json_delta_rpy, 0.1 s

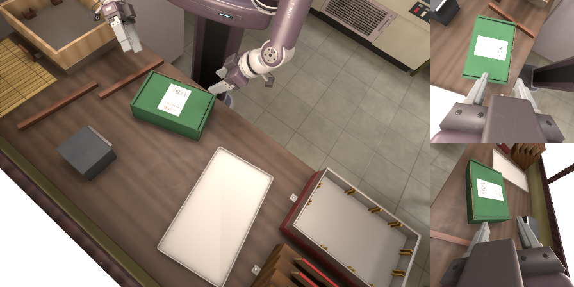R 367 -163 186, 56 62 -56, 72 -2 69, 60. L 381 126 187, -1 -57 -82, -100 2 0, 60. Base. Camera 874 198 795, -43 -2 -90, -32 94 13

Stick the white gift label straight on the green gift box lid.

{}
